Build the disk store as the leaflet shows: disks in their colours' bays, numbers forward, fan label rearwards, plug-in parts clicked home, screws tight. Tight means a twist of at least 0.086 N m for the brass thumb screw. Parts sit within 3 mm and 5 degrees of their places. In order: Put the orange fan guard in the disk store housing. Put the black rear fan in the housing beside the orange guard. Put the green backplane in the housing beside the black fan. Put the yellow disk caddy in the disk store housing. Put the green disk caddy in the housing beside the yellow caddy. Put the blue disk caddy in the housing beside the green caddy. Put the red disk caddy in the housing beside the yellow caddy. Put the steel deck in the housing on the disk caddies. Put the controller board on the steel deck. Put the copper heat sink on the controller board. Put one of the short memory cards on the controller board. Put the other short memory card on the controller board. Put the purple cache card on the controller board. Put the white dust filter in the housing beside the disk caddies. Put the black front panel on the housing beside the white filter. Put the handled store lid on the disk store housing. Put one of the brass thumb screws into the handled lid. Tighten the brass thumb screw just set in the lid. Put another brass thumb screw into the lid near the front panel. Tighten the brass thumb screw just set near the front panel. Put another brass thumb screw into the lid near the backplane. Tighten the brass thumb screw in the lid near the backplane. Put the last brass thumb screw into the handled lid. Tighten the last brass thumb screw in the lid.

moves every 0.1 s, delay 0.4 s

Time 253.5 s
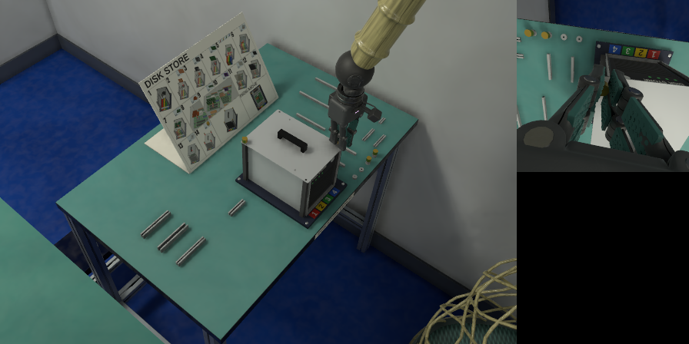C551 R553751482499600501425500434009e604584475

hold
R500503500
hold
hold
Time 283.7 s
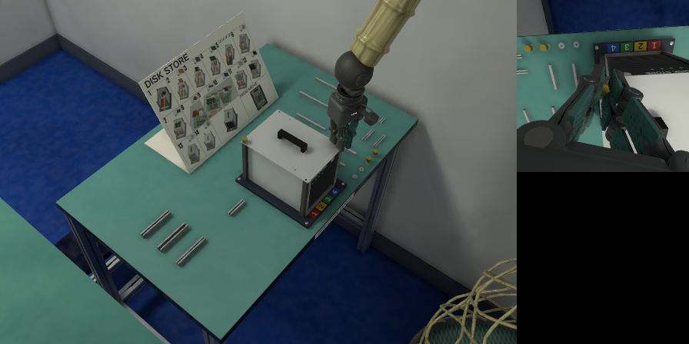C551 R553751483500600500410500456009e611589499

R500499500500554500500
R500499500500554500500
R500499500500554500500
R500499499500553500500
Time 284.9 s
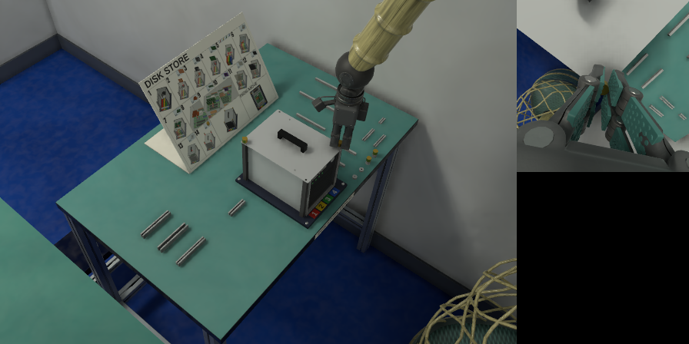C551 R553752483499600500526500596009e598585457

R500500499500500500500
hold
hold
hold
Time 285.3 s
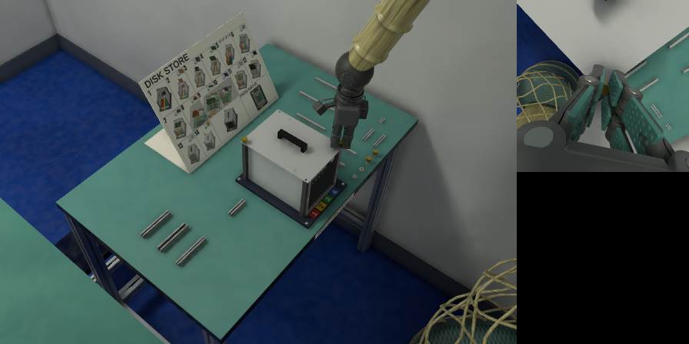C551 R553752483500600500509500600009e599584461

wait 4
R500500500500500500515
hold
hold
hold
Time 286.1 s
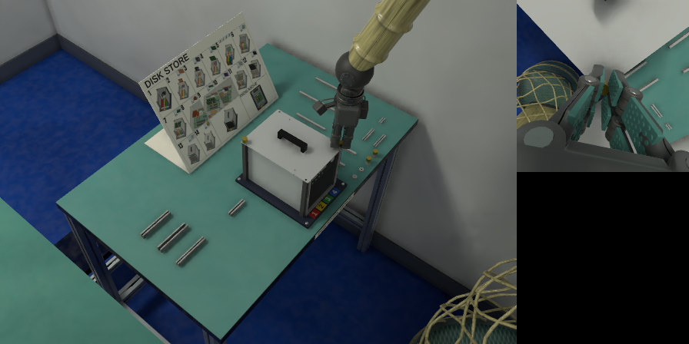C551 R553752483500600500510500600009e599584461

R500499499
R500492499500499500500
R501483500500499500508
R506477503500503500500
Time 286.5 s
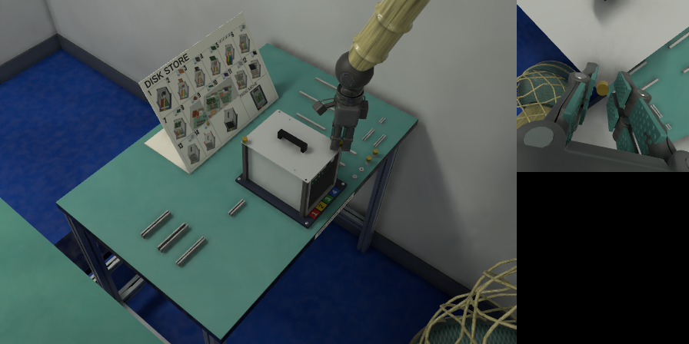C551 R553752483500600500510500600024e599584461

R513475508500507500500
R522486516500513500500
R530503523500519500500
R530523523500519499500
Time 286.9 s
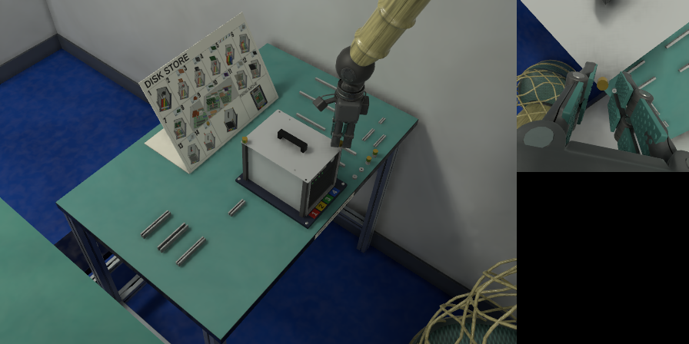C551 R553747483500600500509500600032e602582460

R524536519500515499500
R519542515500512500500
R518543514500512500500
R520542514500512500500
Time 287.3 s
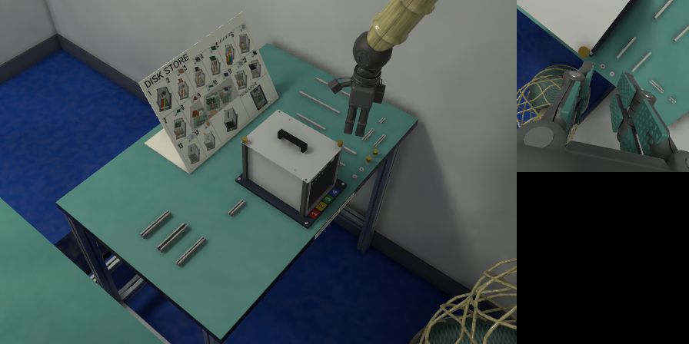C551 R563744490499600500531500595032e609578461

R519542514501512500500
R517541513501511500500
R515538511500509500500
R510530507500506500500
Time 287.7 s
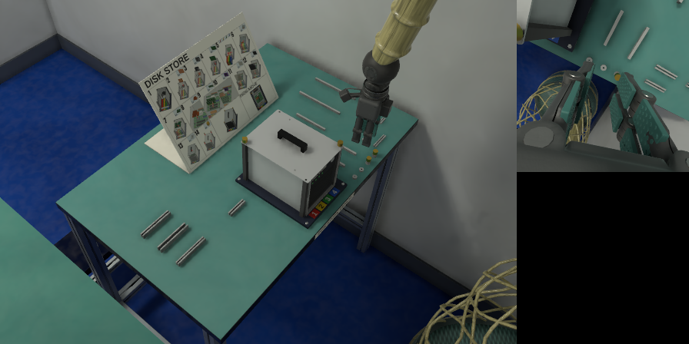C551 R571760496500600499547501588032e600587475

R505521503
R502510500
hold
hold
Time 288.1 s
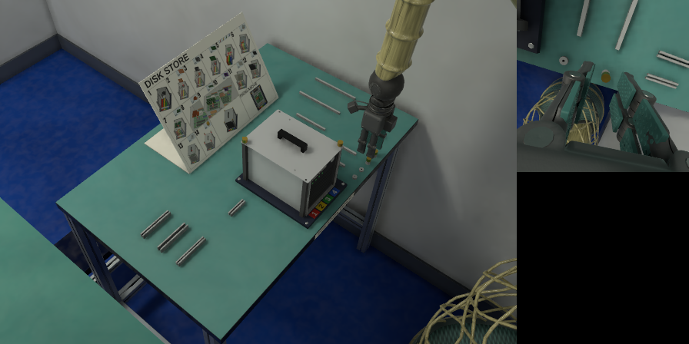C551 R579778502500600500561500580032e592601492

hold
R500507499500501500489
R500514499
R501516499500501500500
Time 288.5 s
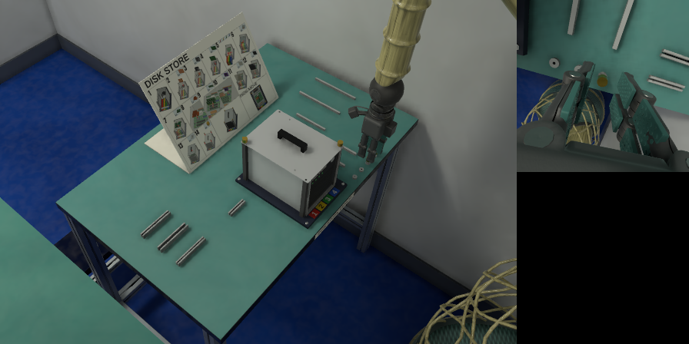C551 R580784503500600500562500578032e590606497

R500513499
R500507499
R500502500501500500500
R500499500
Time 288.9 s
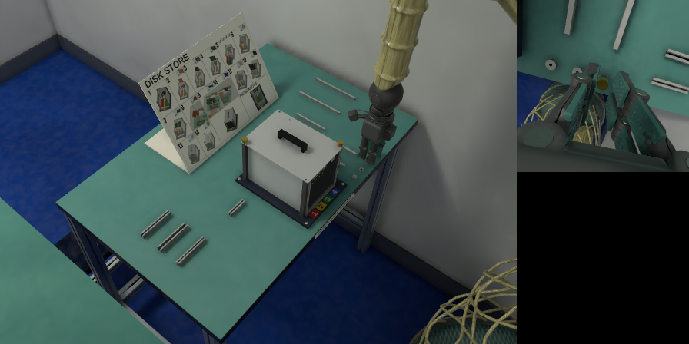C551 R580787503500600500563500578021e588609499

R500499499500500500479
hold
hold
hold
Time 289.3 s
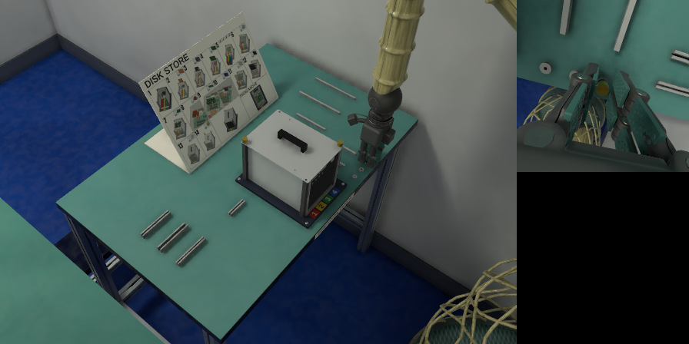C551 R580790503500600501563500577021e586612500

hold
hold
R500491500
R499480500
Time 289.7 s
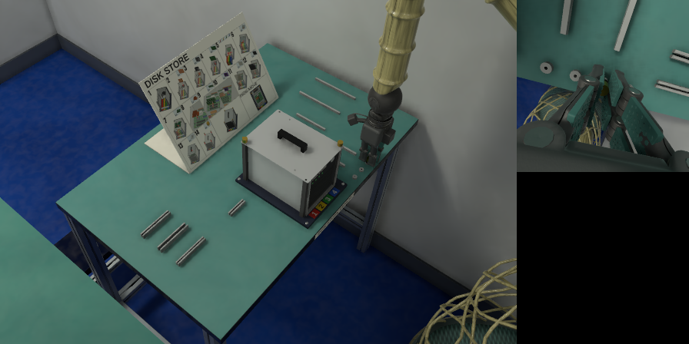C551 R580790503500600500563500577009e586612500

R493469501500502500500
R486464501500504500500
R475464503500506499500
R466467505500508499500
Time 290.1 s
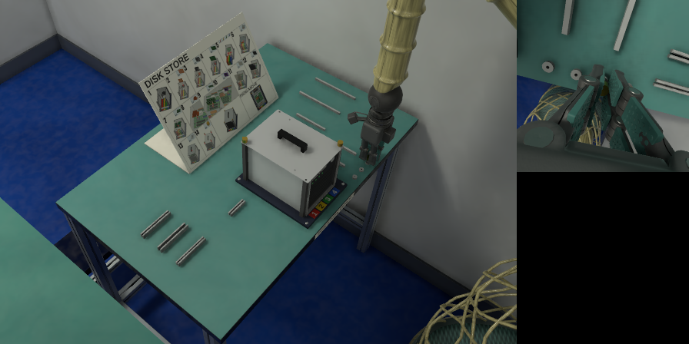C551 R580788503500600500563500577009e587611500

R461469506500509500500
R461469507500509500500e496489459
R462468507500509500500
R462468506500509500500
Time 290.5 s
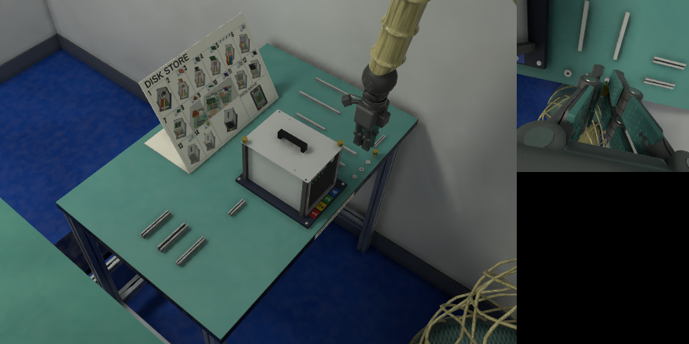C551 R572773504500600500569500573009e592599487

R462469506500509501500
R462470506500509501500
R462472507500509500500
R459475507500509500500
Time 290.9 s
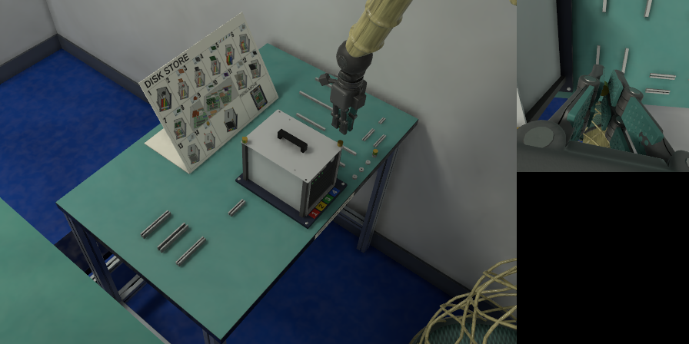C551 R557761507501600500577500564009e590593469

R455481507501510500500
R454489508501511500500
R456499507500510501500e477524491
R462506507500509501500e478524497
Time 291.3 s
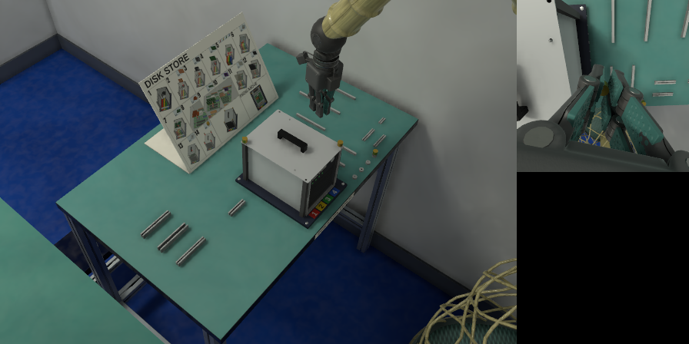C551 R538746510501600500586500551009e588593457

R476512504500506501500e484519502
R490514502
R499509500
hold
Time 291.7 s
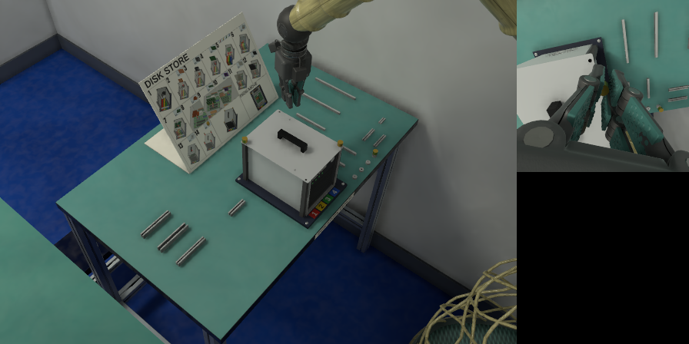C551 R519743513501600500593499537009e579601450

hold
R500500500
R500501500
R500504499
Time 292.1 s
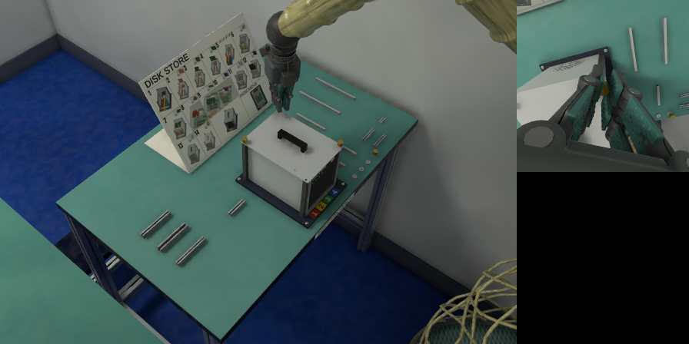C551 R514748514500600500594500534009e575607451

R499506499
R499506499
R499505499
R500505500
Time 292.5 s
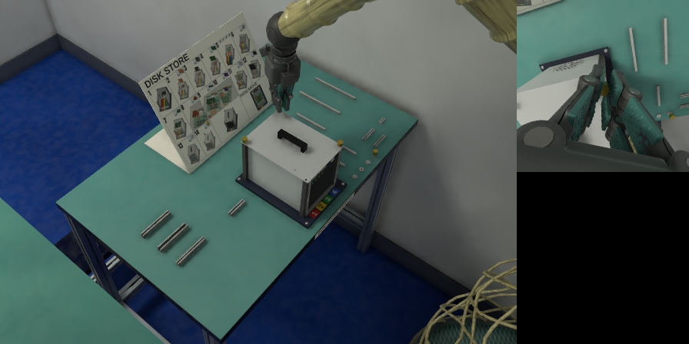C551 R514748514500600500594500534009e575607451

R501504500
R500503500
hold
hold
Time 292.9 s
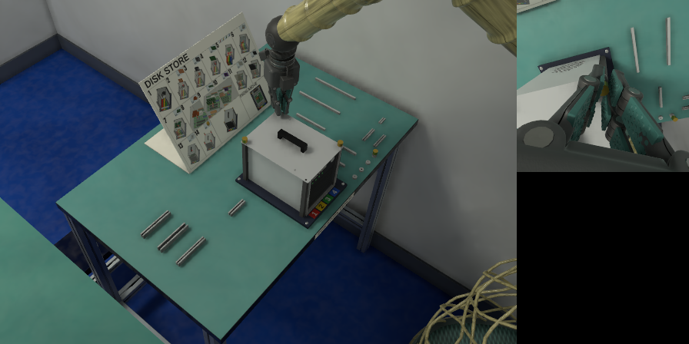C551 R514751514500600500594500534009e573608452

R500500500500508500508
R500500500500518500500
R500500500500531500500
R500500500500542500500
R500500500500547500500e487518469
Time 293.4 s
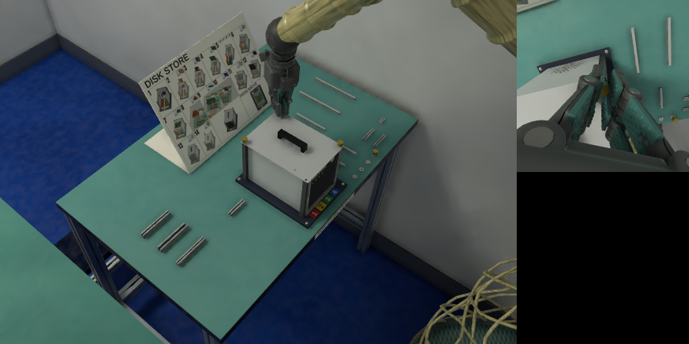C551 R514751514500600500594500534009e573609452

R500500500500548500500
R500500500501548500500
R500500500501548500500
R500500500500548500500
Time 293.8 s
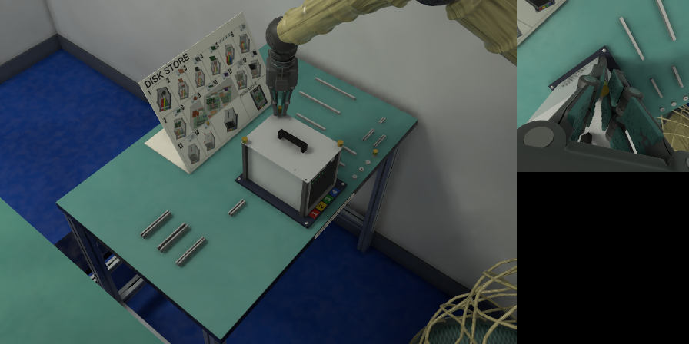C551 R514751514500600500600500491009e570612445

R500500500500548500500e491522477
R500500500500548500500
R500500500500548500500
R500500500500548500500e493519482
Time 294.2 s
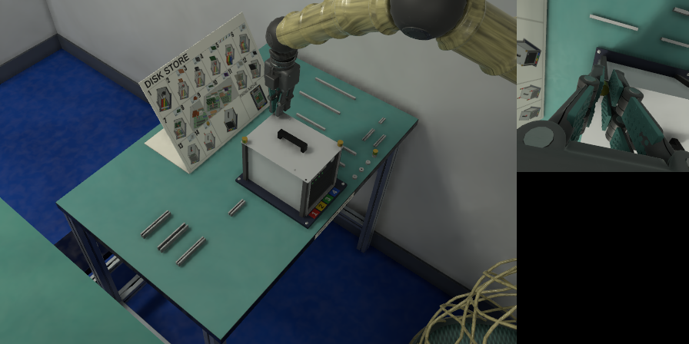C551 R514751514500600500568500427009e565620433

R500500500500548500500
R500500500500548499500
R500500500500546499500
R500500500500534500500e498506495
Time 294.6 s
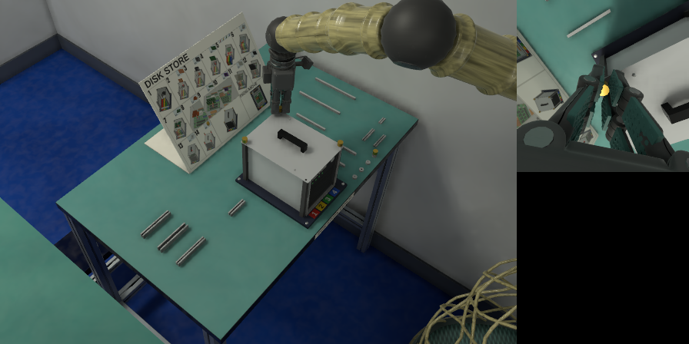C551 R514751514500600500502500400009e562629425

R500500500501520500500e502495501
R500500500501509500500
R500500500500503500500
hold
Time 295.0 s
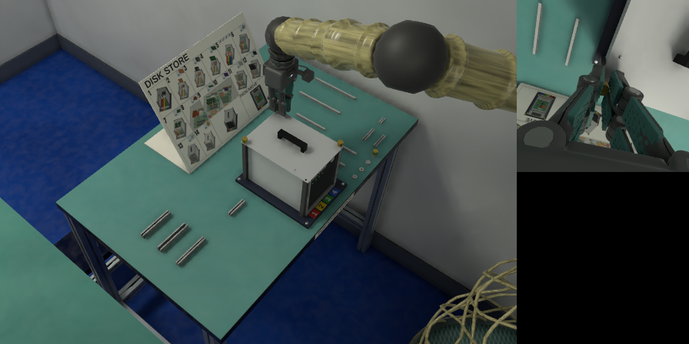C551 R514751514500600500436500424010e560636419

hold
R500500500500492500510
R500500500500483500500e506482514
R500500500500469500500e510471525
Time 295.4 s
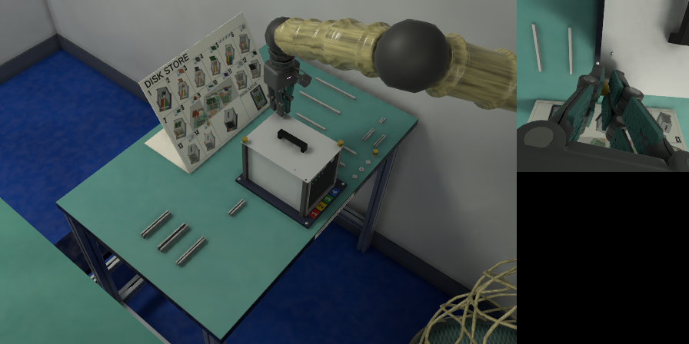C551 R514751514500600500422500437010e560635420

R500499500500456500500e514463536
R500499500500450500500
R500498500500449500500
R500499499500449500500
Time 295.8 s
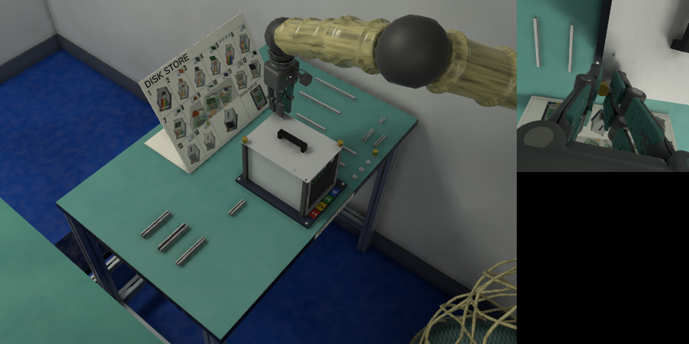C551 R514752514501600500430501428020e561632422

R500499499500449500500
R501500500500450500500
R500499500500450500500
R500499500500449500500
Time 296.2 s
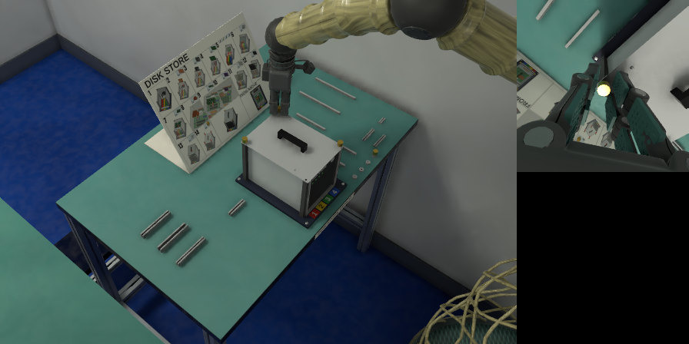C551 R514752514500600500485500401020e566618436

R500499500500449500500
R500500500500449500500
R500500500500450500500
R500499499500450499500
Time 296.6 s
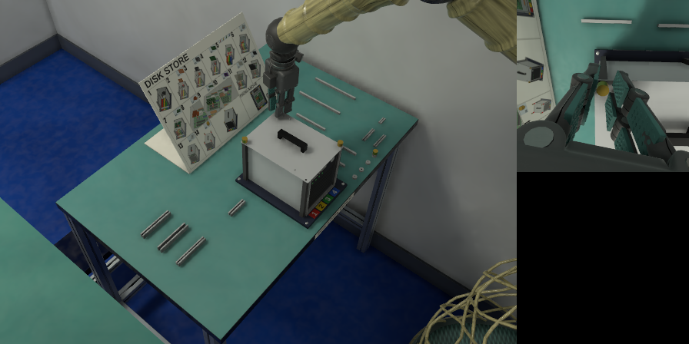C551 R514752514500600500558500418020e572610449

R500499499500449499500
R500500500500449500500
R500500500500450500500
R501500500500450500500
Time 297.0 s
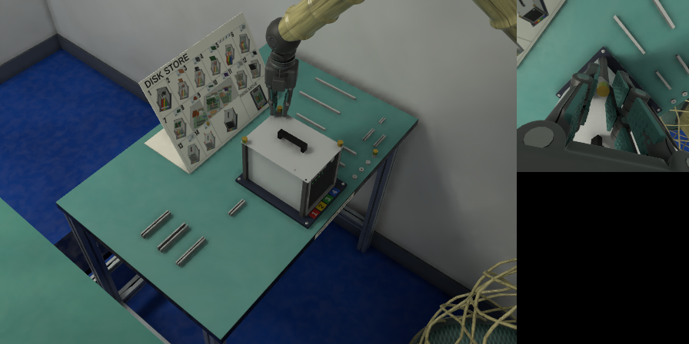C551 R514752514500600500600500492020e578605464

R500500499500449500500
R500499499500449500500
R500499500500452500500
R500500500500465500500
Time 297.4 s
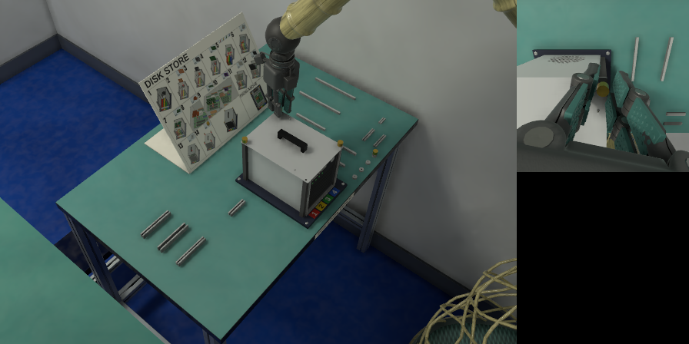C551 R514752514500600500577500564020e584603478

R500500499500481500489
R500499499500499500500
R501499499500514500500
R500499500500531500500
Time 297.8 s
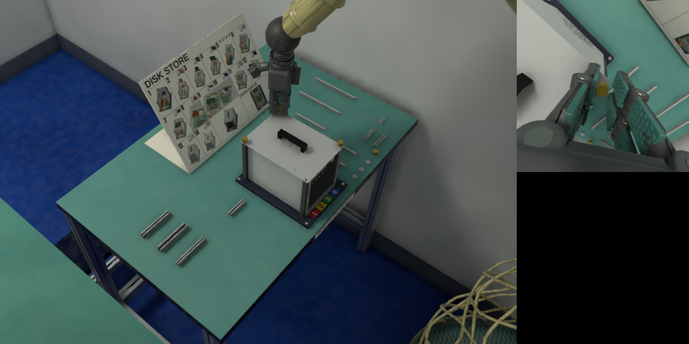C551 R514751514500600500512500599020e590603493

R500499500500545500500
R500499500500551500500
R500499500500552500500
R500499500501552500500e486501466
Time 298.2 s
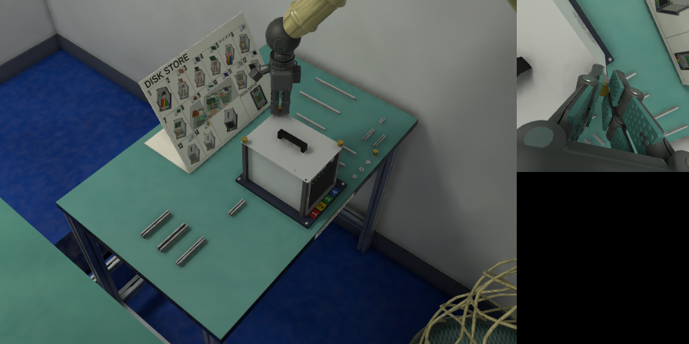C551 R514752514500600500505500600010e591603495

R500499500501551500500
R500499500500551500500
R500499500500551500500
R500499500501551500500
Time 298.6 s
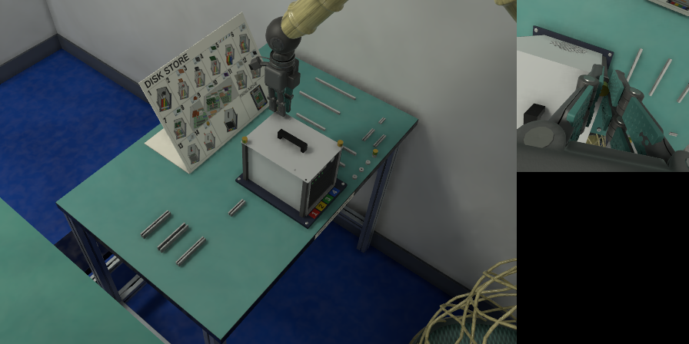C551 R514752514500600499569500572010e585602481

R500499500501550500500
R500499500500550500500
R500499500500551500500
R500499500500551500500
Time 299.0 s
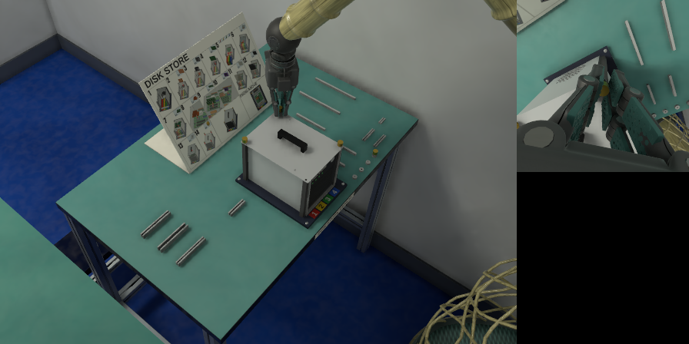C551 R514752514500600499600500503010e579604467

R500499500501551500500
R500499500501550499500
R500498500500550499500
R500499500500551500500
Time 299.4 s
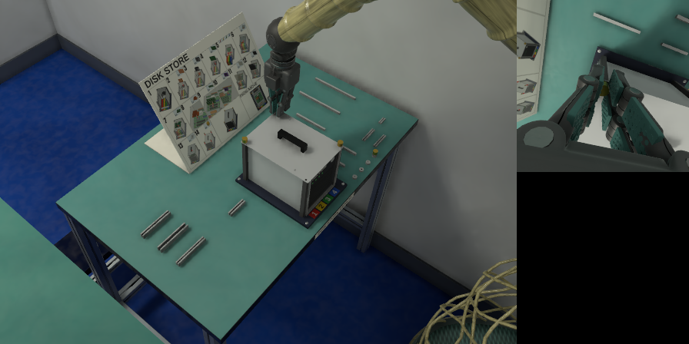C551 R514752514500600499574500433010e573609453

R500499500501551500500
R500499500501551500500
R500499500501548500500
R500498500501535500500e493516482
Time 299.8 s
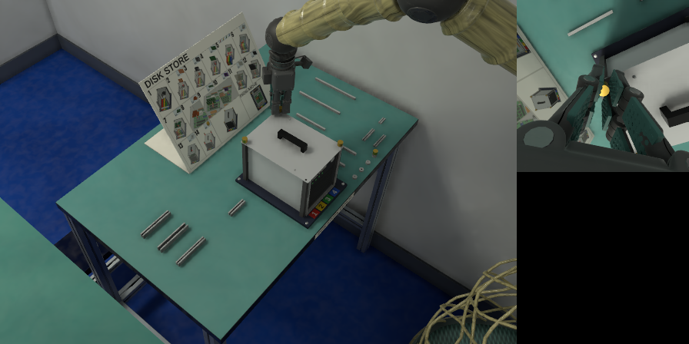C551 R514752514500600499506499400010e567617439

R500498500500521500500
R500498500500509500500
hold
R500498500501500500500
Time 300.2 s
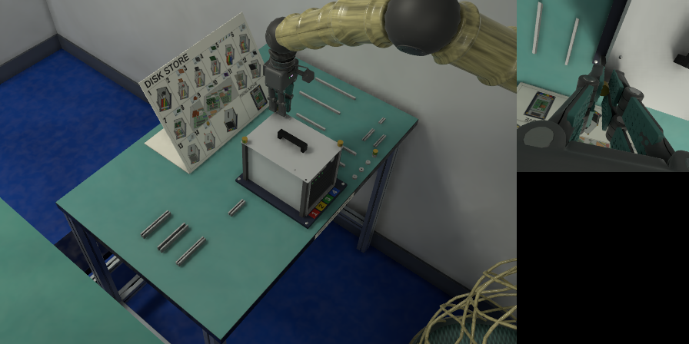C551 R514752514500600500436500423010e563625429

hold
hold
R500498500500492500509
R500499500500483500500
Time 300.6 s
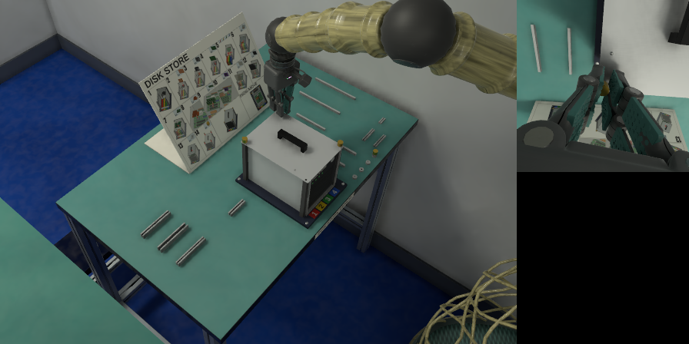C551 R514752514500600500422500437010e562627426

R500499500500469500500
R501500500500456500500
R501500500500449500500e509482520
R501500500500449500500
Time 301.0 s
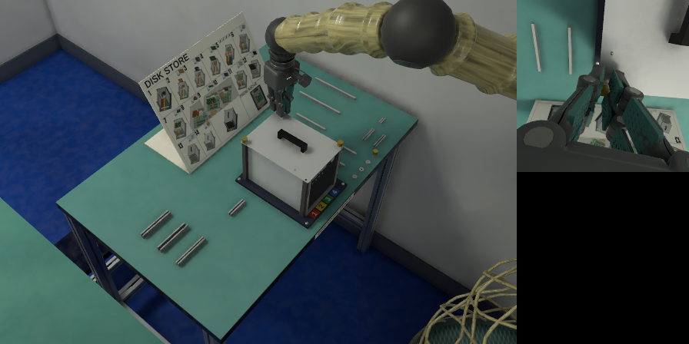C551 R514752514500600500424500434013e562627427

R500500499500449500500
R500499499500449500500
R500499500500449500500
R500499500500449500500
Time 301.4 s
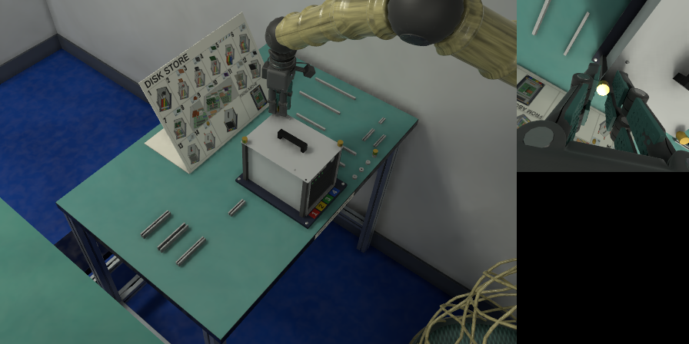C551 R514752514500600500475500403019e565620434

R500499500500449500500
R500500500500449500500
R500499499500449500500
R501499499500450500500
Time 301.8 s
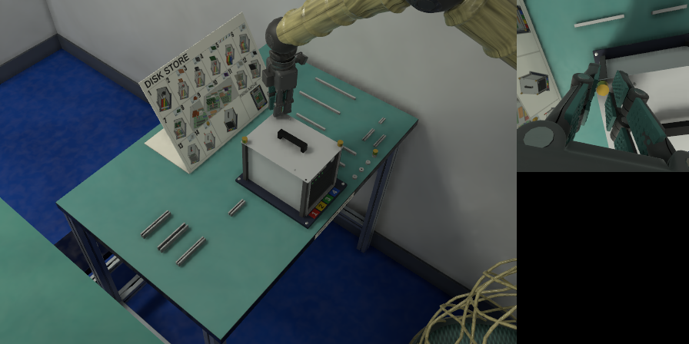C551 R514752514500600500541500409019e570612446

R500499500500450500500
R500500500500449500500
R500500500500449500500
R500500500500450500500
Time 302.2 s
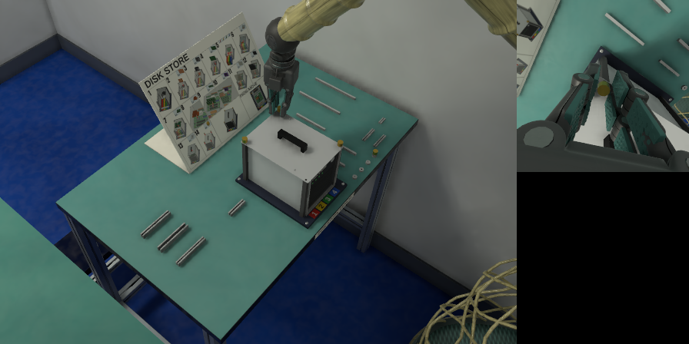C551 R514752514500600500596500473019e576606460

R500500499500450500500
R500499499500449500500
R500499499500449500500
R501500500500452500500
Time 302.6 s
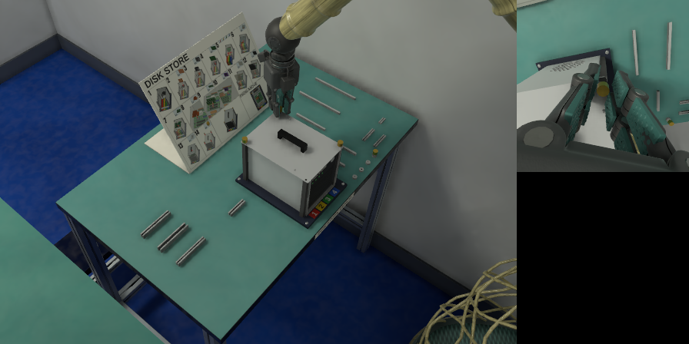C551 R514752514500600500588500548019e583603475

R501500500500465500500
R500500499500481500490
R500499499500498500500
R500499499500514500500
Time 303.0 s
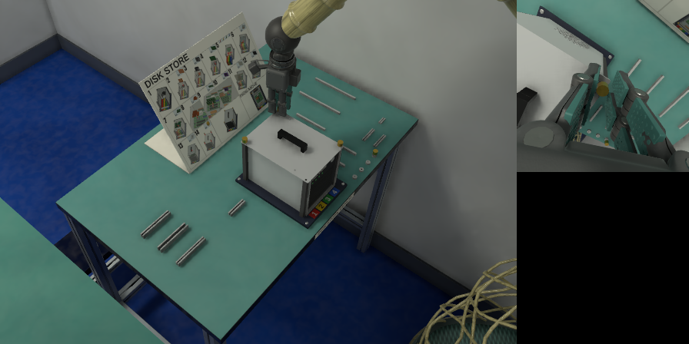C551 R514751514500600500530500596019e589603490

R500499500500532500500
R500499500500545500500
R500499500501550500500
R500499500501551500500
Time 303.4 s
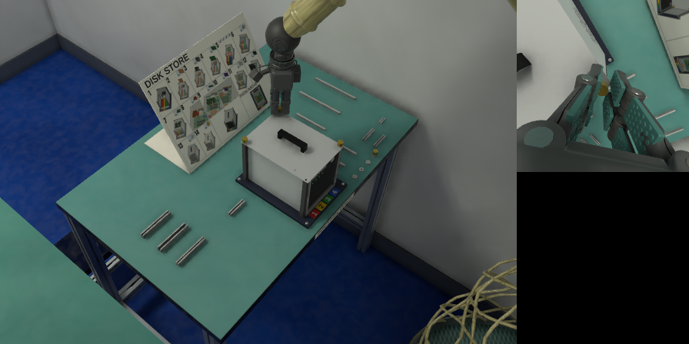C551 R514752514501600500497500600010e592604496

R500499500501552500500
R500499500500552500500
R500498500500551500500
R500498500501550500500
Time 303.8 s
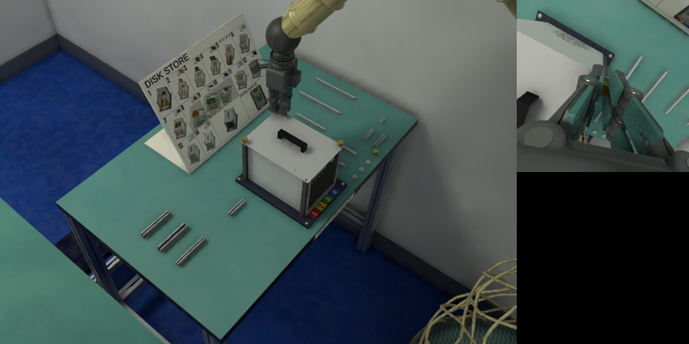C551 R514752514500600499545501589010e587602485

R500498500501550500500
R500498500500551500500
R500498500500551500500
R500498500501551499500
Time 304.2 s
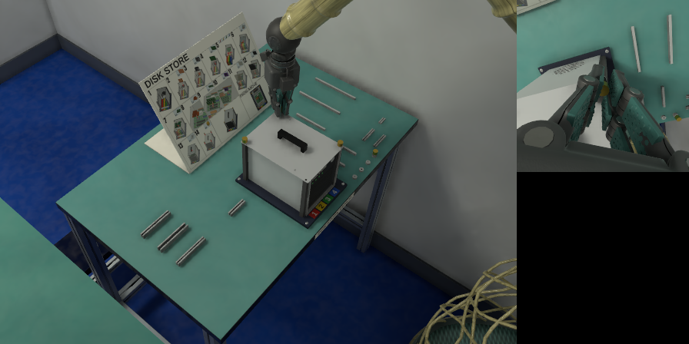C551 R514752514500600499598500522010e580604470

R500498500501550499500
R500498500501550500500
R500498500500551500500
R500499500500551500500
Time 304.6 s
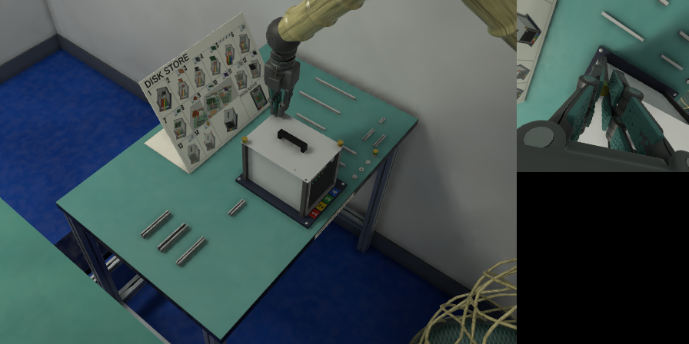C551 R514752514500600499585500448010e574608455

R500499500501551500500
R500499500501550500500
R500499500501550500500
R500499500501548500500
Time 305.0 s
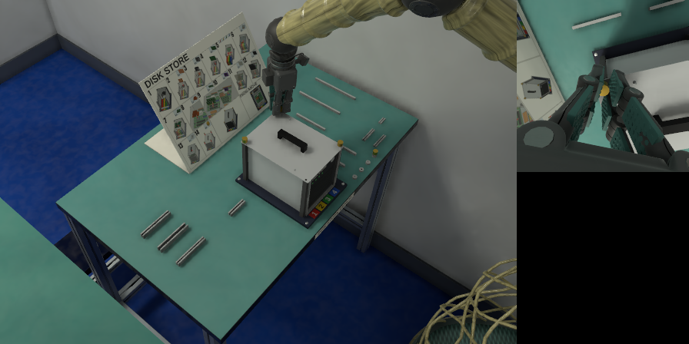C551 R514752514500600499525499403010e568615441

R500499500500536500500
R500499500500521500500
R500499500501509500500
hold
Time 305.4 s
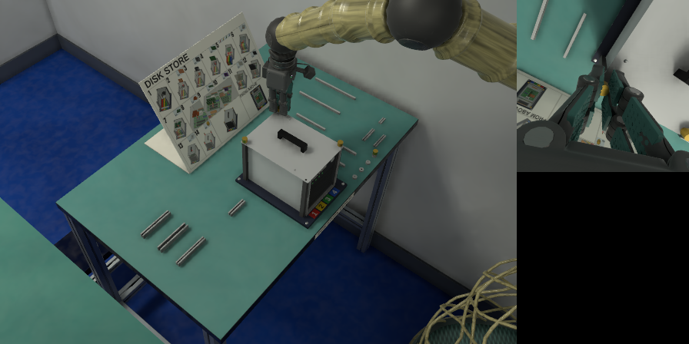C551 R514752514500600500451500413010e564623430

hold
R500499500500492500509
R500499500500483500500e502495505
R500499500500469499500
